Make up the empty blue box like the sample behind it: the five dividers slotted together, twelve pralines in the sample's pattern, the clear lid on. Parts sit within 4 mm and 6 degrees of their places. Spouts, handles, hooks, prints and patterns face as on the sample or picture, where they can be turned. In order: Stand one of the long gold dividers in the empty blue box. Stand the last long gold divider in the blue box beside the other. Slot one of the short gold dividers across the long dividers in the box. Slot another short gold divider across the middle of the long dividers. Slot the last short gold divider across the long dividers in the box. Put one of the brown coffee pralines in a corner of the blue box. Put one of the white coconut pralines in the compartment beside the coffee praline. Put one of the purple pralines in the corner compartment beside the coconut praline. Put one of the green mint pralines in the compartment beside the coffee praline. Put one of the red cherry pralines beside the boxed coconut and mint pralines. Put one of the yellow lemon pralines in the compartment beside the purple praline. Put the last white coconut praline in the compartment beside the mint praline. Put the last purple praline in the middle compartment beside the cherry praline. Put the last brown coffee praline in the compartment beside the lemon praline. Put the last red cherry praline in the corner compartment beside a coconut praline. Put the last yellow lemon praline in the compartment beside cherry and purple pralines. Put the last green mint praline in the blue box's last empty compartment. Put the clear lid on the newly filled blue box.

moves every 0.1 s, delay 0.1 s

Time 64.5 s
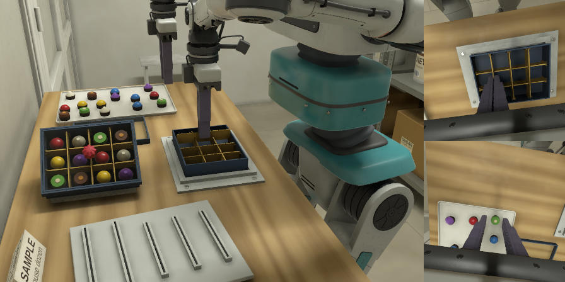C525 R471597547500600500523500403037e501530616 L497608478500600500523500403001e517518410

L500509500
L500504500
hold
hold
R482501493 L500502500500500500527
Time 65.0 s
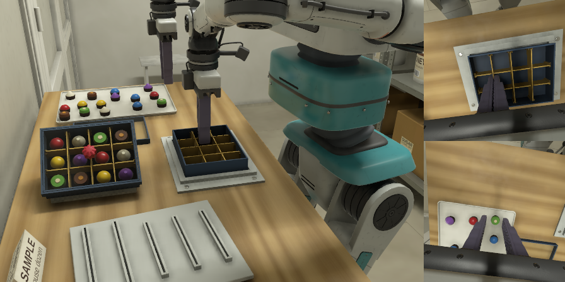C525 R471597547500600500523500403037e501530616 L497610478500600500523500403001e517519410

R464502486e475488480 L500499500
R454503481e470487474 L500489500e502491499
R450502480 L501476498e505484497
R449502479 L503472488e511483485
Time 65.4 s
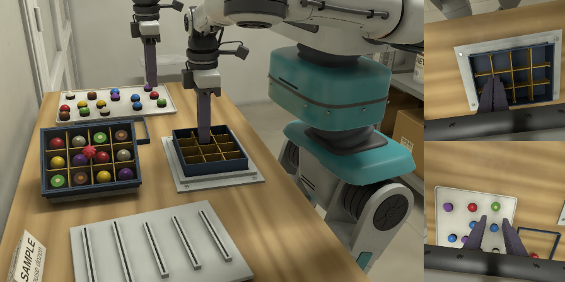C525 R455598541501600500523500403037e488526606 L497607478500600500523500403013e518516409

R448503479 L506477475e516487475
R448503479 L509485462e522491466
R448503479 L511490453e529495458
R448503479 L512495449e533499458
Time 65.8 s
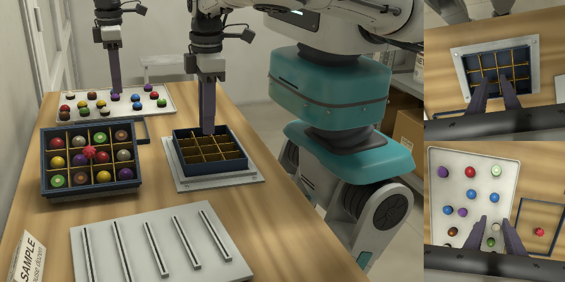C525 R433599533501600500523500403037e476524589 L500598466500600500523500403028e528511395

R448503479 L512498449e536501460
R451507480 L512500449e538503463
R457512483500501501500 L512500449e540505466
R470518488 L512500449e543505469
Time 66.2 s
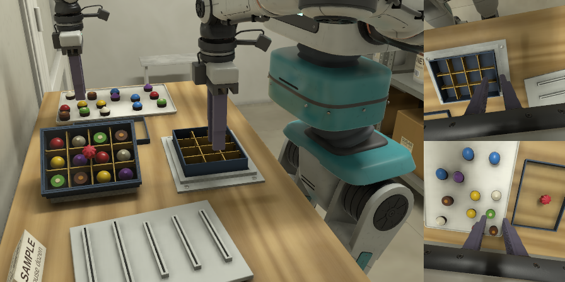C525 R411601524501600500523500403037e467527568 L505597443500600500522500403028e545513378

R483521493 L512500449
R492515498 L513500449
L513500449
L512500449
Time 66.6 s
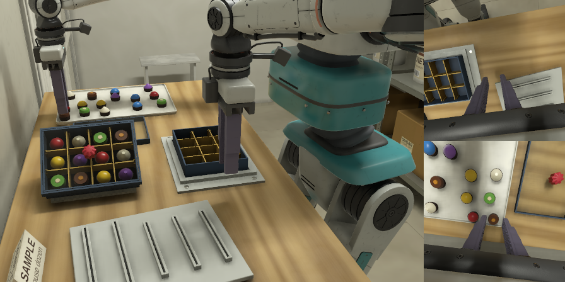C525 R404608521501600500522500403037e466531562 L511597420500600501522501403028e566517367

L511500448e542509489
L512500448e539508493
R500500500 L512500450
L511500456
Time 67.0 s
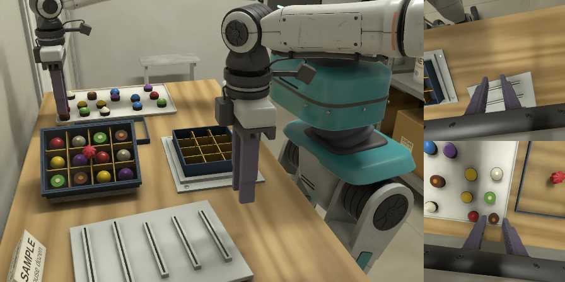C525 R404608521500600500522500403037e466530562 L516597398500600501523501403028e584522362

L508500464
L504500480
L501500494
hold
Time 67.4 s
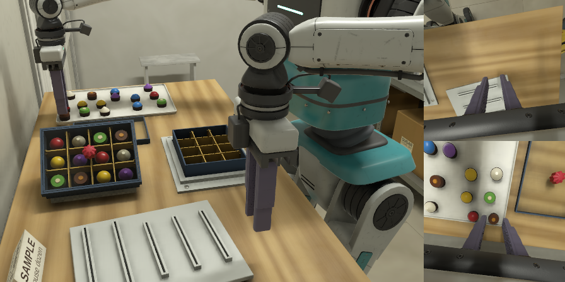C525 R404608521500600500522500403037e466530562 L519597385500600500522500403028e590525362

hold
L500500500
hold
R500504500
R499510501
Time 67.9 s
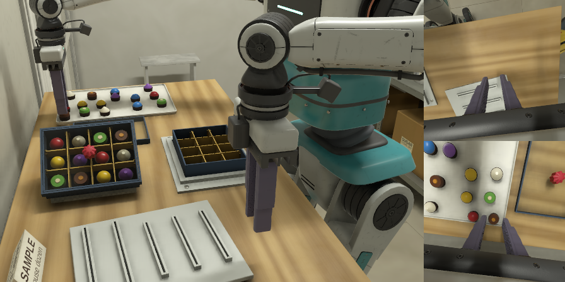C525 R404608521500600500522500403037e466530562 L519597385500600500522500403028e590524362

R499511502
hold
R500501500
hold
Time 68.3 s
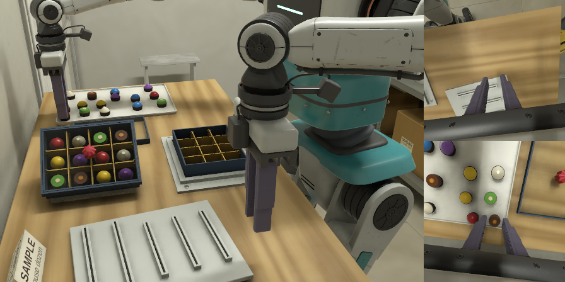C525 R404611522500600500522500403037e466532562 L519597385500600500523500403028e590524362

hold
R500500500500500500497
R500500500500500500496
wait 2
R500500500500500500497
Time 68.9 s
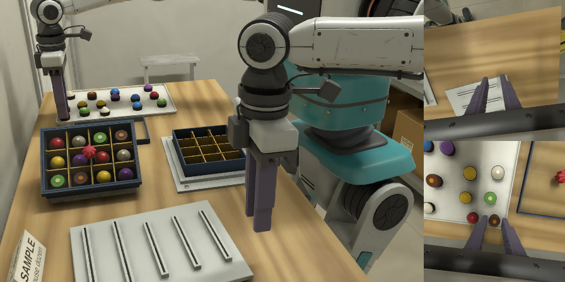C525 R404611522500600500522500403034e466532562 L519597385500600500523500403028e590524362

hold
R501500500500500500497
hold
R500500500500500500497
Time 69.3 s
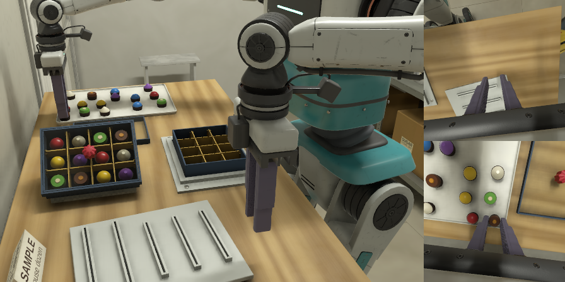C525 R404611522500600500523500403028e466532562 L519597385500600500523500403028e590524362

hold
R501493500
R502480499
R508471496
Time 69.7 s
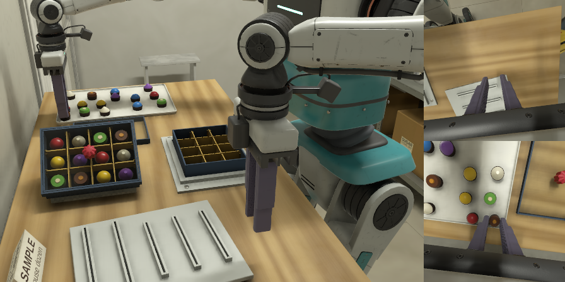C525 R404609522500600500522500403026e466530563 L519597385500600500523500403028e590524362

R519472491501500501500
R530479485502500501500
R539487481502500500500e504484511
R544493478502500499500
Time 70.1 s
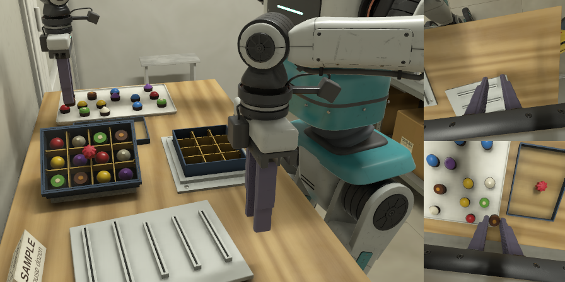C525 R414598517499600502522502403026e468524569 L519597385500600500523500403028e590525362

R547497477502500500500
R547500477502500500500
R547500477502500499500
R547500477502500499500
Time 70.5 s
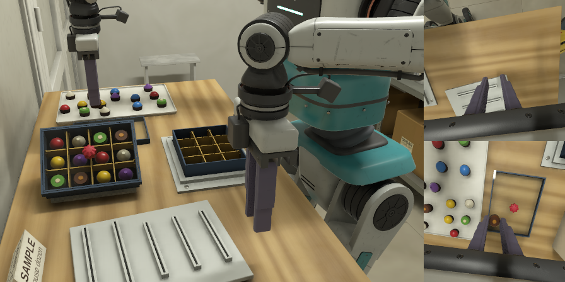C525 R434597507498600505522506403026e469521569 L519597385500600500523500403028e590525362

R546500477502500500500e499492489
R546500477e498493483
R547500477502500500500e498494481
R547501477e498495476
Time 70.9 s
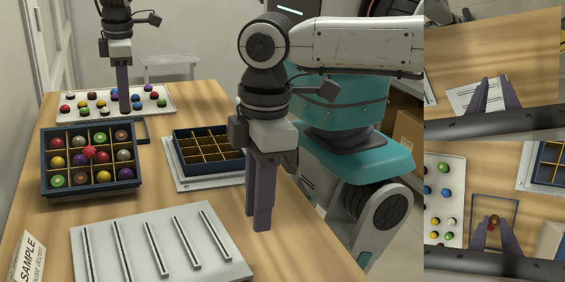C525 R455597496497600508522509403026e468518563 L519597385500600500523500403028e590525362

R546500477502500499500e498495473
R546501477502500499500e499495470
R547503477
R540508480501500500500
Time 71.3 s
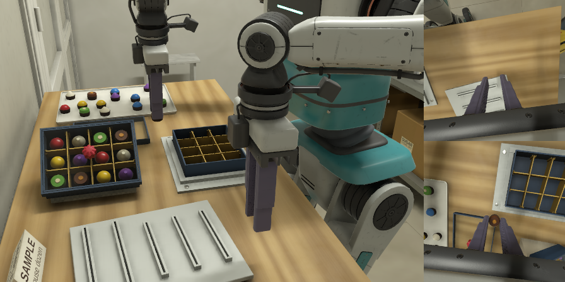C525 R475598486497599511522512403026e467516550 L519597385500600500523500403028e590524362

R528514486501500500500
R516518492
R506518497
R501513499
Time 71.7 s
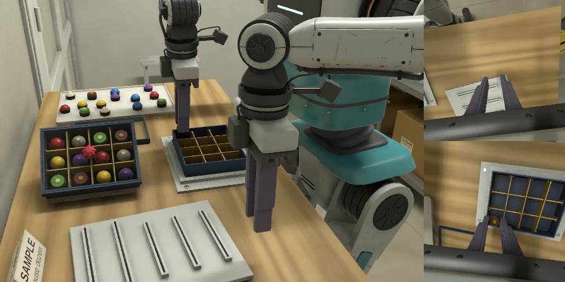C525 R486603481497599513522513403026e467518542 L519597385500600500523500403028e590524362

R500506500
hold
hold
R500500500501500500511
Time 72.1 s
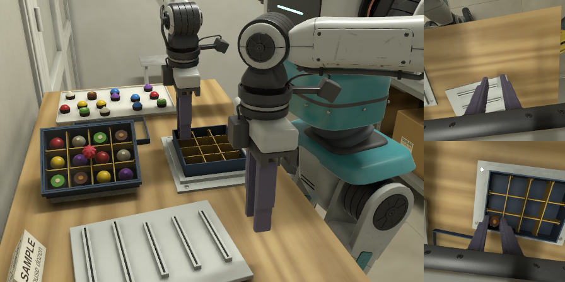C525 R486606481497599512522513403026e467520542 L519597385500600500523500403028e590524362

hold
hold
hold
hold
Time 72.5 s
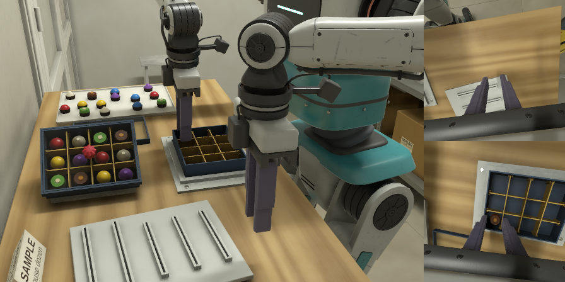C525 R486606481497599513522514403037e467520541 L519597385500600500523500403028e590524362

hold
R497495502499499500500
R494486505499497500500
R485483513499493499500
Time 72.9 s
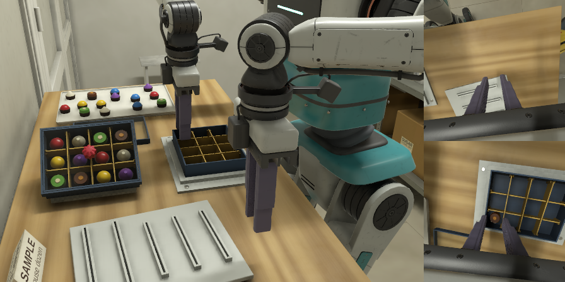C525 R485604482497599512524513404037e467518543 L519597385500600500523500403028e590524362

R472487524499489499500e500493535
R462493532498486498500
R459497535498485498500
R459500536498485499500
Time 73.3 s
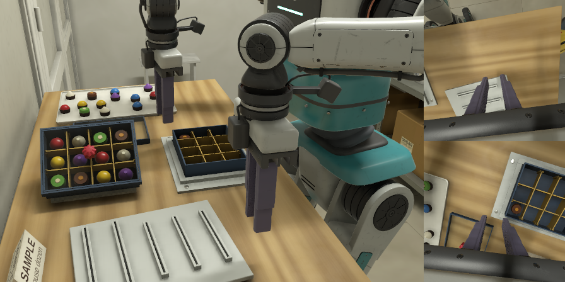C525 R472600492497600509540510409037e467517557 L519597385500600500523500403028e590525362

R459501535498484499500
R459501535499484499500e509503537
R459500535499484499500
R459500534498484499500
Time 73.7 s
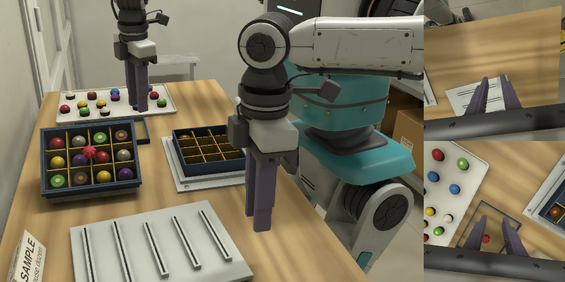C525 R452600510498600505563505422037e472521579 L519597385500600500523500403028e590525362

R459501535498485499500
R460503534498485499500
R462506533499485499500
R469513527499487499500
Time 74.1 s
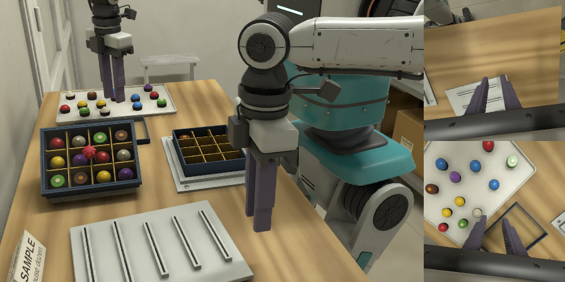C525 R435601525500600501579501438037e475525587 L519597385500600500523500403028e590525362

R480519517499490500500e501506503
R490517508499493501500
R496507502
hold
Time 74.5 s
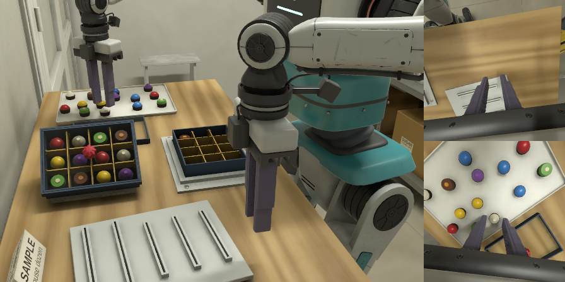C525 R429607530500600499585500447037e475527588 L519597385500600500523500403028e590525362

hold
R500505500
R501509499
R501511499
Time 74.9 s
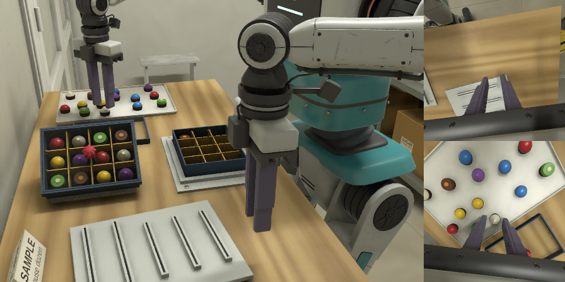C525 R429609530499600500585500447037e475528588 L519597385500600500523500403028e590525362

R501510499
R500506500
hold
hold
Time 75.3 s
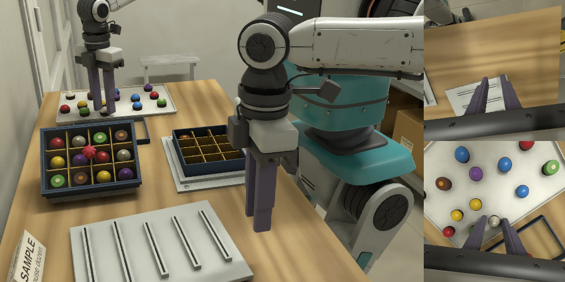C525 R429612530500600500585500447037e475529588 L519597385500600500523500403028e590525362

R500500500500500499497
R500500500500500499496
hold
R501500500500500500497
hold
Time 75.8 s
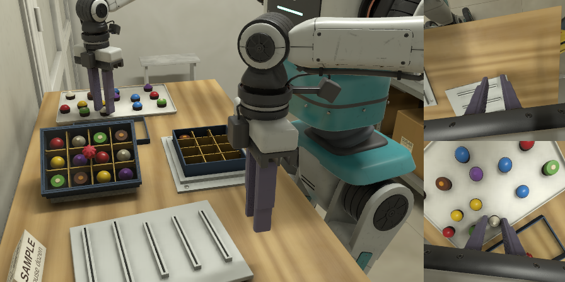C525 R429612530500600500585499447030e475529588 L519597385500600500523500403028e590525362

R500500500500500500497
hold
R500500500500500500497
hold
hold
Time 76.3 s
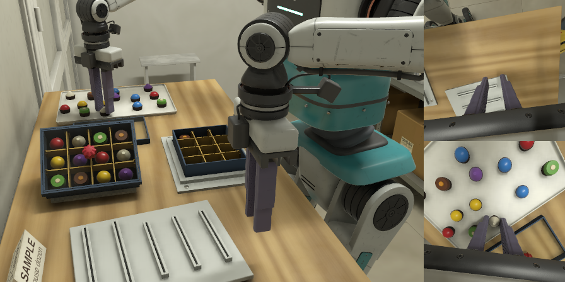C525 R429612530500600500585499447027e475529588 L519597385500600500523500403028e590525362

R500497500
R501486499500498500500
R504475497500496500500
R512472491500493500500
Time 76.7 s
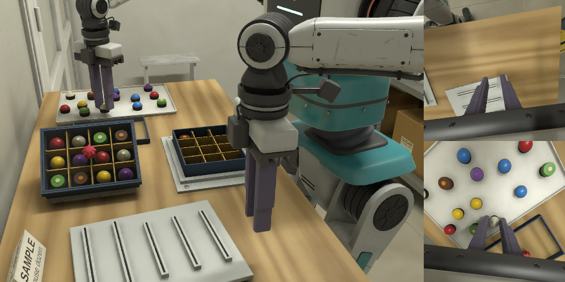C525 R430607529500600500586500450026e475527588 L519597385500600500523500403028e590525362

R522475485500491500500
R532482479501489500500e500490498
R539490474501487500500e498490494
R542496471500486500500e496493490
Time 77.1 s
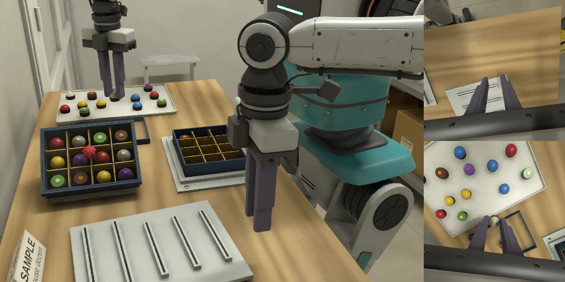C525 R443598520500600500594501465026e475523588 L519597385500600500523500403028e590524362

R543499470500487499500e495495489
R544499470500487499500
R544500470500486499500
R544501470499486499500
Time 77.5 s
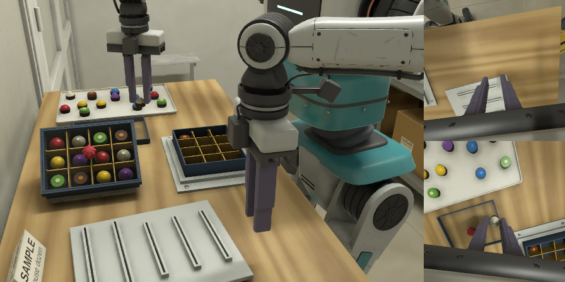C525 R462598507500600501599501485026e472521580 L519597385500600500523500403028e590524362

R543500471499487499500
R543500471500487500500e492492469
R544500471500486500500
R544501470500486499500
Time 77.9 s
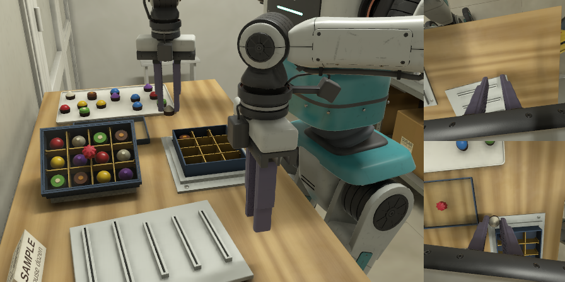C525 R481598494499600501600501505026e468518567 L519597385500600500523500403028e590525362

R542504472500487499500
R532510478499490499500
R521515485499492499500
R511517493
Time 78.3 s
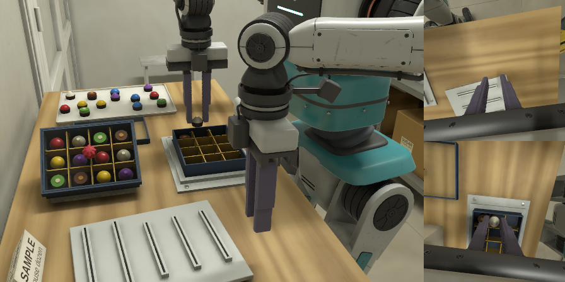C525 R496602484500600500598500522026e467520552 L519597385500600500523500403028e590525362

R503516498
R500510500
hold
R499500500
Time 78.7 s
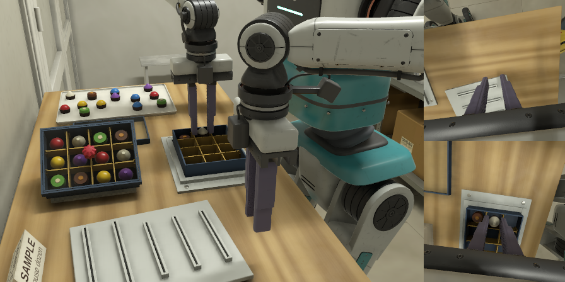C525 R496607484500600500597500522026e466523550 L519597385500600500523500403028e590525362

hold
R500500500500500500511
R500500500
hold
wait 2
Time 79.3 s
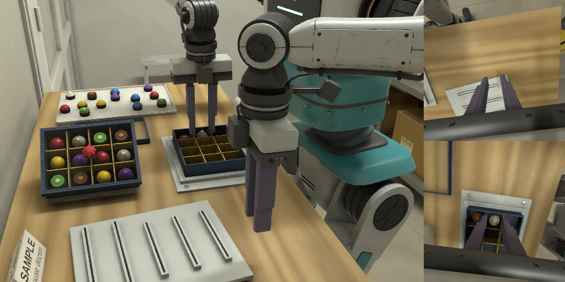C525 R496607484500600500597500522037e466523551 L519597385500600500523500403028e590525362

hold
R499498500
R497490503500501500500
R492483509500503500500e502488514
R481485522500506500500e503490532
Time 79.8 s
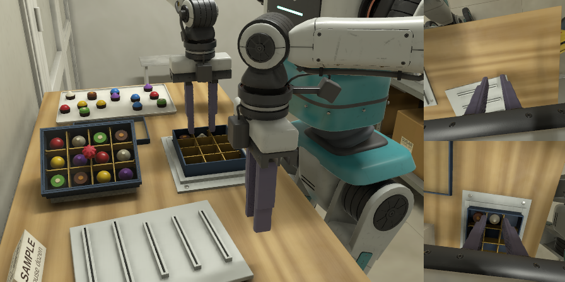C525 R496605484500600500598500522037e466522552 L519597385500600500523500403028e590525362

R471490533500508500500e505496546
R466496539500510500500e508502552
R464499540500511500500e512503549
R464500539501510500500
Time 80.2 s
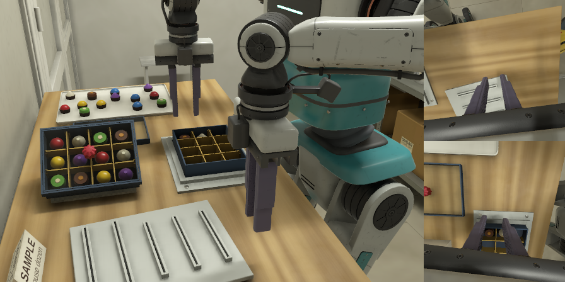C525 R483600499500600499600500508037e470520575 L519597385500600500523500403028e590524362

R464500539501510500500
R464500540501511501500
R464500540501511501500
R465500539500510500500
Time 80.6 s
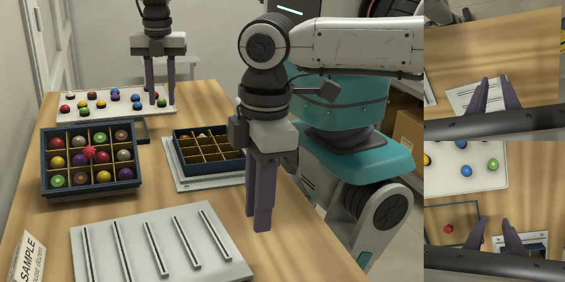C525 R467600517500600500600500492037e478523592 L519597385500600500523500403028e590525362

R465500539500510500500e517503525
R464500540501510501500
R464500539501510501500
R464500539501511500500
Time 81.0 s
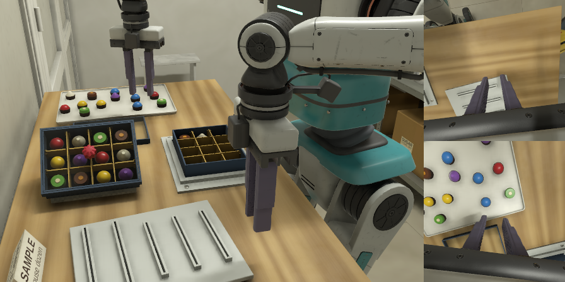C525 R451600534500600500597500477037e485526602 L519597385500600500523500403028e590524362

R464501539501511500500
R465505538500510501500
R468509536500510501500
R477515527501508501500e501501501
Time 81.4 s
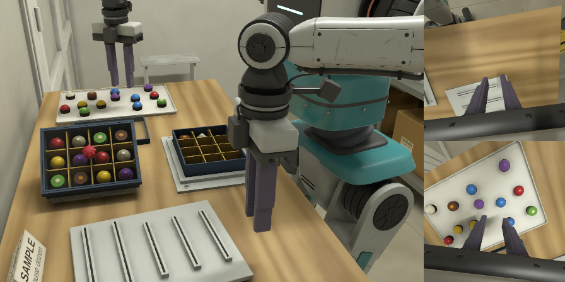C525 R436601551501600499592499462037e488528606 L519597385500600500523500403028e590524362

R486520515501506501500
R493513506
hold
R500500500
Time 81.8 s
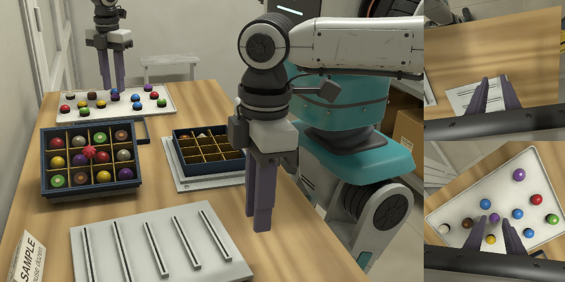C525 R431607557500600500589500455037e487528605 L519597385500600500523500403028e590525362

hold
R500501499
R500505499
R500509500
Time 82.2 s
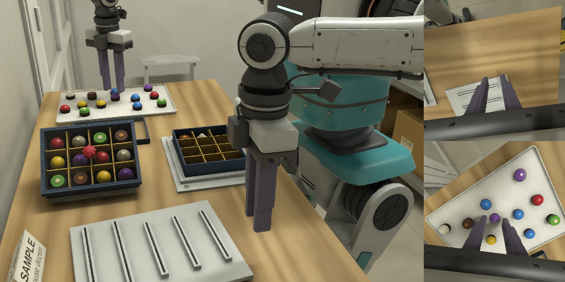C525 R431608557500600500589500455037e487528605 L519597385500600500523500403028e590525362

R500510500
R500509499
R500506499
R500502500
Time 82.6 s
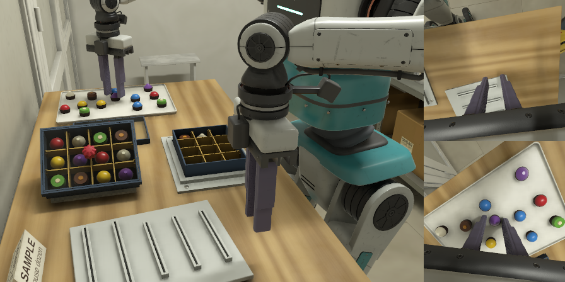C525 R431612557500600500589500455037e487530605 L519597385500600500523500403028e590525362

hold
hold
R500500500500500500497
hold
R500500500500500500496
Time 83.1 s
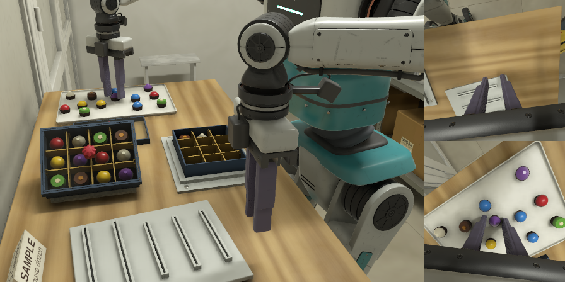C525 R431612557500600500589500455037e487530605 L519597385500600500523500403028e590525362

R500500500500500500497
hold
R500500500500500500497
hold
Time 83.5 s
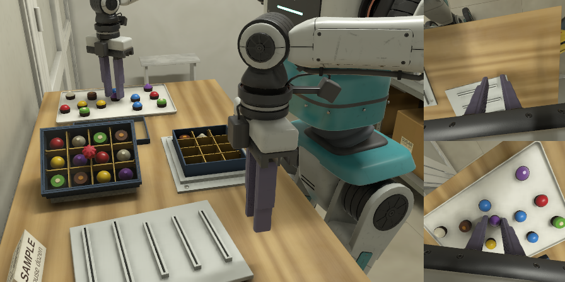C525 R431612557500600500589500455028e487530605 L519597385500600500523500403028e590525362

R500500500500500500497
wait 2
R501492499500501500500
R502479498500503500500
R508471493500505500500
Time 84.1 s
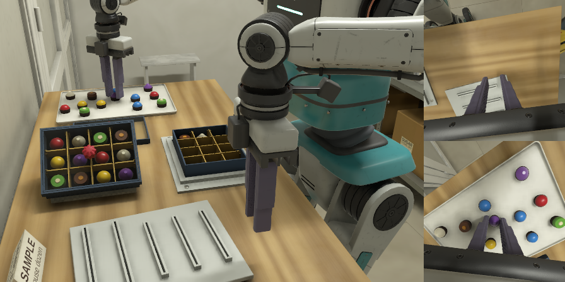C525 R431610557500600500589500454027e487529605 L519597385500600500523500403028e590525362

R518472485501507501500
R526479476502510501500
R532487469502511501500
R536494465501512500500e493492491
